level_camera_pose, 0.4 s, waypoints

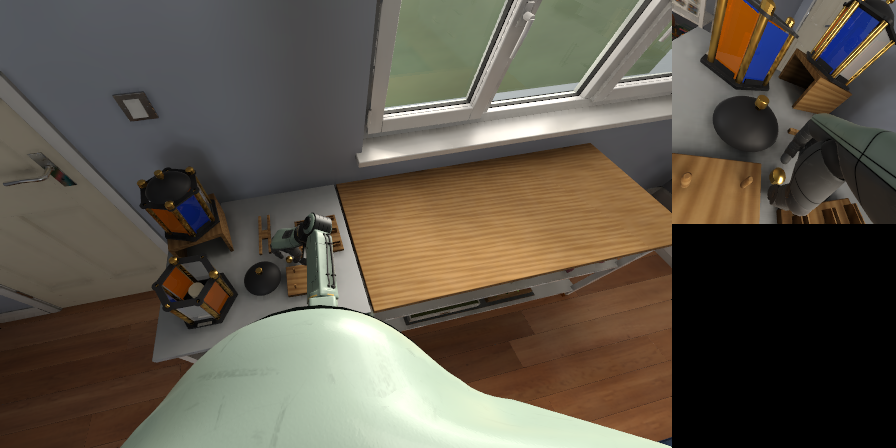R -178 903 479, 0 100 0, -95 0 30, 23, tips 20 27 149, 20 84 150, 8 53 89, -13 49 80. Base. Camera 1667, 0 82 57, 100 0 0
R455726370500600500405500530023t500500500i500500500m500500500r500500500 B500500500

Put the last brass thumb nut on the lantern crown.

R456727370500600500405500530023t500501500i500499500
